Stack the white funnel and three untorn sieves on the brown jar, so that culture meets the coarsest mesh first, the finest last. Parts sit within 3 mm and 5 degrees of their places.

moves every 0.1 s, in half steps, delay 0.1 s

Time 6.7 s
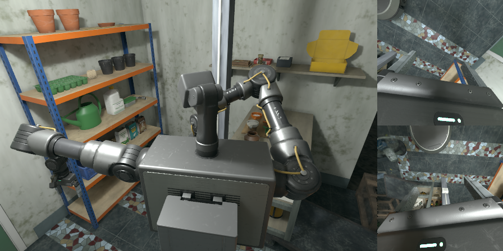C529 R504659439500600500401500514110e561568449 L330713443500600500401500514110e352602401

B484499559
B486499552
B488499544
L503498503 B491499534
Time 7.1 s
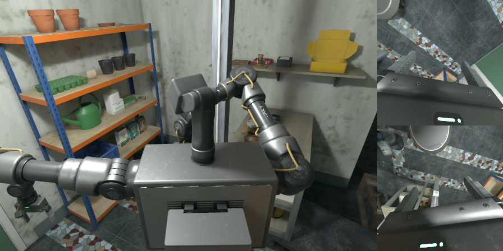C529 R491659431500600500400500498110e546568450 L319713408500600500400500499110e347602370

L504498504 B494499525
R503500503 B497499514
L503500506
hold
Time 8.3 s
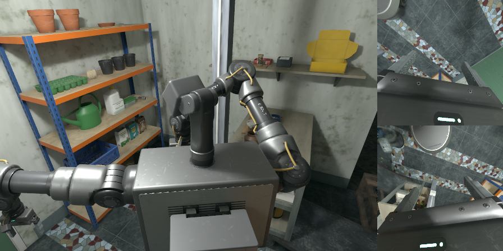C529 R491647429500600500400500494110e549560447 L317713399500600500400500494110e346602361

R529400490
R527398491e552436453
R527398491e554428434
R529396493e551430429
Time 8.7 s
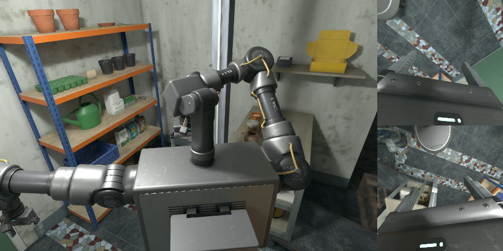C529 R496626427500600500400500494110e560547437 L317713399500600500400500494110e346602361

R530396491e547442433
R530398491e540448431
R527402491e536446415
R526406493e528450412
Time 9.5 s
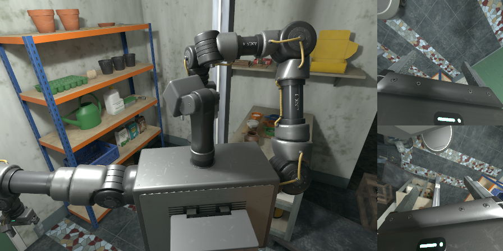C529 R506591424500600500400500494110e572528407 L317712398500600500400500494110e347602361

hold
hold
hold
hold
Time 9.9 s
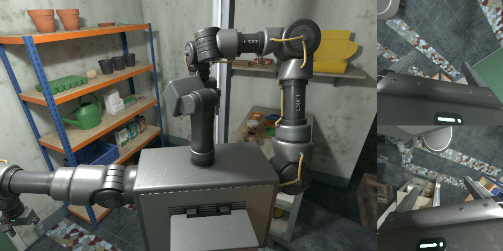C529 R506589424500600500400500494110e572527405 L317713399500600500400500494110e347602361

hold
L506502503501500499500
L516508512505500493500
L534514526506502486500
L552522539509502478500
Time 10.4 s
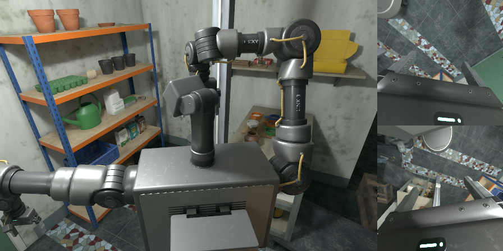C529 R507589424500600500400500494110e572527405 L320714401505600503400505494110e346604361

L571526554514504471500
L590526572519506464500
L608520585522508458500
L625514597523510451500
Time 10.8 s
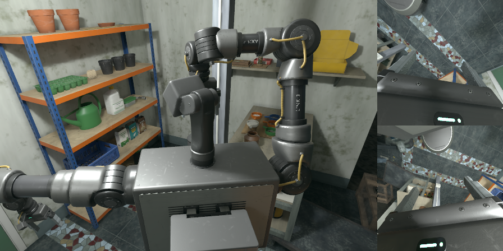C529 R506589424500600500400500494110e572527405 L338719415529595514404529500110e345613363

L638504609525514450500
L652492618526520449500e507584543
L662482620526524449500e510578561
L669470622528528453500e515572576
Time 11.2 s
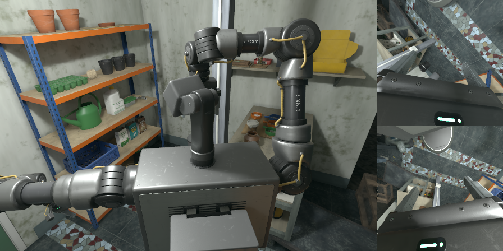C529 R506589424500600500400500494110e572527405 L368718438563574523422559520110e346630372

L676464615524534459500e524568592
L681456608524538467500e531560605
L685450601525542474500e540548615
L689446590525546483500e551532624
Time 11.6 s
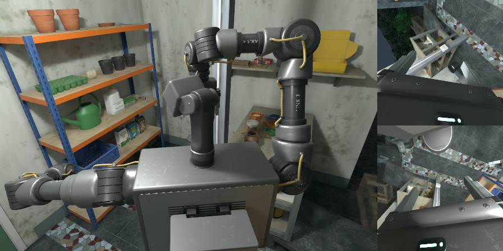C529 R506589424500600500400500494110e572527405 L405710461584553514448570549110e353642393

L691438578526550493500e561514631
L687430565528552498500e569496635
L679422550530554503500e578472635
L673416534531556510500e588450631
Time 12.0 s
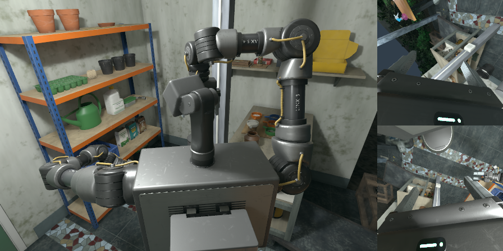C529 R506590424500600500400500494110e572527405 L444696475586550491474559577110e367642421

L660414521532556514500e595428622
L648416508535556517500e603416615
L629422496536554521500e603402595
L614428488537552526500e607394581
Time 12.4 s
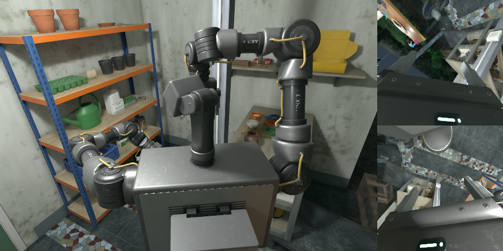C529 R507589424500600500400500494110e572527405 L474679478572564473503537593110e387625444

L596436483536548530500e609384563
L579444482534544531500e610386546
L563450483535542533500e608384529
L549456485535538533500e606392514
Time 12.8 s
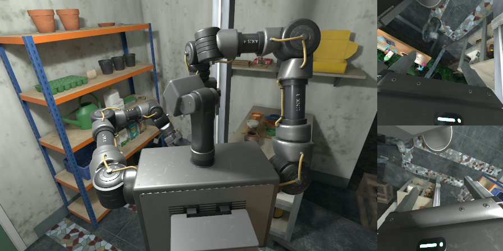C529 R507590424500600500400500494110e572527405 L492667474546584472528516595110e410601454

L535462487533534533500e598396500
L526466490530530532500e592406491
L516470494527526529500e584418485
L511474498524522527500e574428481
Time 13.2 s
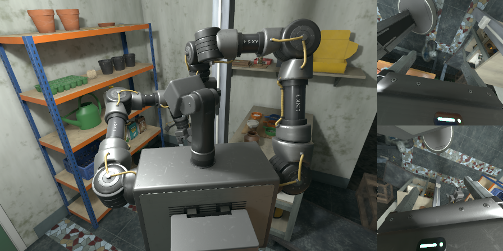C529 R507589424500600500400500494110e572527405 L498660472521597485547504588110e429582453

L507478499522518524500e566438477
L503480500519514523500
L500482500515512519500
L500486500511508512500
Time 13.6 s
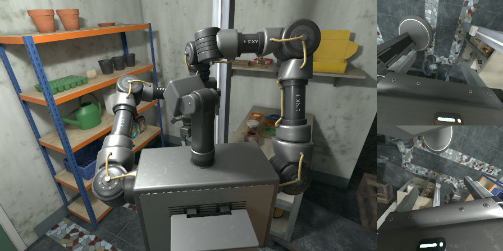C529 R507589424500600500400500494110e572527405 L499656472504600497556501583110e441571449

L500492500507506507500
hold
L499500501501500501500
hold
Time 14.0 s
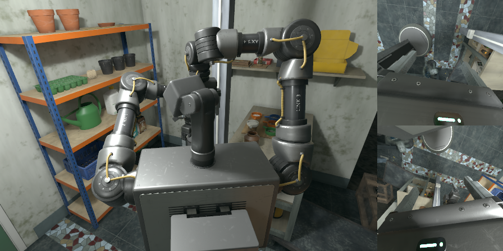C529 R507589424500600500400500494110e572527405 L498655472500600500558500582110e443569448

hold
hold
B502500503
B508500511
B517500524
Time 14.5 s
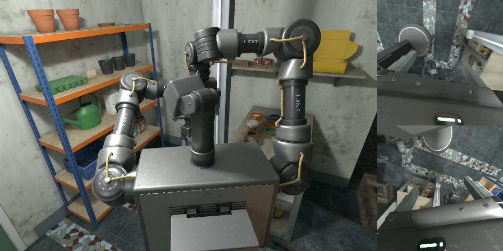C529 R506589424500600500400500493110e571527407 L498654472500600500557500582110e442569448

B527501537
B535502549
L493504510 B542502558
R493502507 B548503565
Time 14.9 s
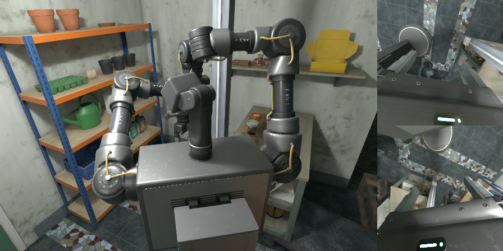C529 R497589436500600500402500482110e561527429 L483654483500600500547500588110e428569453

R494500500500498500500 B553503572
B556504576
B557504577
B559504579
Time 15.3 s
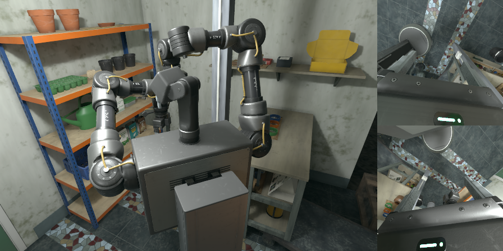C529 R475589454500600500408500460110e539527462 L451654497500600500527500596110e403569456

B556504575
B554504573
L499498496 B549504566
B543503556
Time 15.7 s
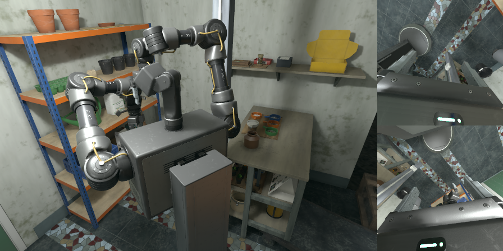C529 R449590469500600500419500441110e511527489 L416655506500600500505500600110e380569454

B536502547
B528502536
R509498498 L509498498 B519501526
L507498499 B510501512
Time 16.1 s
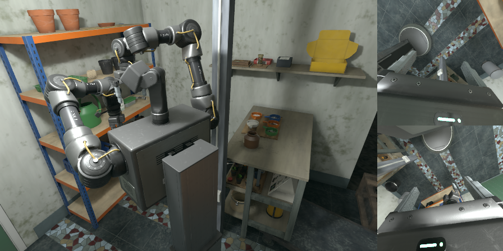C529 R431590474500600500428500431110e493527502 L394655506500600500492500600110e367569451

R509498498 B504501502
R510498496 B504501497
B508501494
L500500503 B514501490
